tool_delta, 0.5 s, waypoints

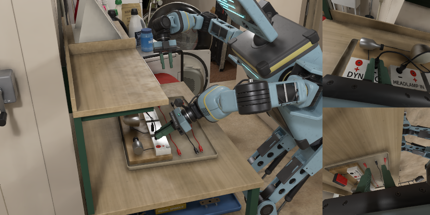R 13 665 1709, 12 87 -48, 98 -2 20, 28. L -28 744 1207, -85 50 -16, -19 -1 98, 10. Base. Camera 814, -1 46 89, 100 2 0

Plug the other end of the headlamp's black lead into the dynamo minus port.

R501499501 L484500509501498500491 B500500500
